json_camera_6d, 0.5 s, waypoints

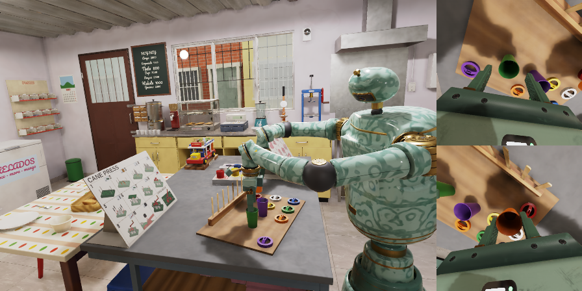R 182 158 1226, -13 98 15, -28 -18 94, 46. L 131 226 1028, 6 97 22, 24 -23 94, 72. Base. Camera 1413, -7 -97 -21
{"right": {"position": [0.182, 0.158, 1.226], "rotation": [-0.952, -0.081, -0.294, -0.276, -0.180, 0.944], "gripper": 0.046}, "left": {"position": [0.131, 0.226, 1.028], "rotation": [-0.968, 0.005, 0.250, 0.243, -0.232, 0.942], "gripper": 0.072}, "base": [0.000, 0.000, 0.000]}

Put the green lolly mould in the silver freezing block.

{"right": {"position": [0.181, 0.157, 1.226], "rotation": [-0.955, -0.080, -0.286, -0.269, -0.177, 0.947], "gripper": 0.043}, "left": {"position": [0.131, 0.263, 1.036], "rotation": [-0.970, 0.008, 0.243, 0.234, -0.233, 0.944], "gripper": 0.072}, "base": [0.000, 0.000, 0.000]}
